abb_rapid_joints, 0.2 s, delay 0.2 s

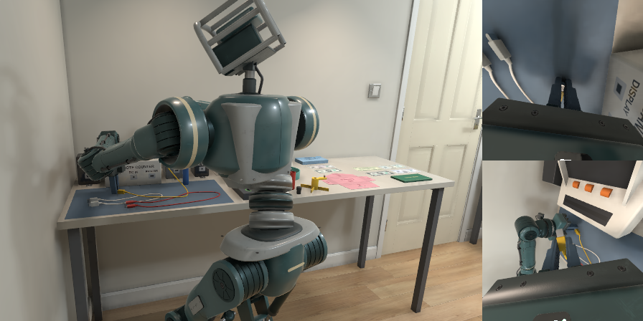R joints 86 20 -79 73 -72 53 -146, 583 59 213, 17 75 -63, 27 -66 -71, 14. L joints 64 24 -57 60 61 -96 76, 583 211 13, -4 -3 -100, 74 -67 0, 7. Torso joints 326. Base. Camera -678 601 460, 75 -61 -24, -63 -78 3
T_ROB_R: MoveAbsJ [86.3,20.3,-79.2,72.8,-71.6,52.8,-146.4], vmax, fine, tool0;
T_ROB_R: g_MoveTo 13.8;
T_ROB_L: MoveAbsJ [63.9,23.9,-56.5,59.7,61.0,-96.4,75.5], vmax, fine, tool0;
T_ROB_L: g_MoveTo 6.8;
Set_torso [325.7];
Set_base [0.0,0.0,0.0];

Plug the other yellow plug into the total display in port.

T_ROB_R: g_MoveTo 0.4;
T_ROB_L: MoveAbsJ [61.5,30.2,-51.3,77.9,60.9,-94.3,83.1], vmax, fine, tool0;
T_ROB_L: g_MoveTo 0.0;
Set_base [-0.2,0.0,0.0];
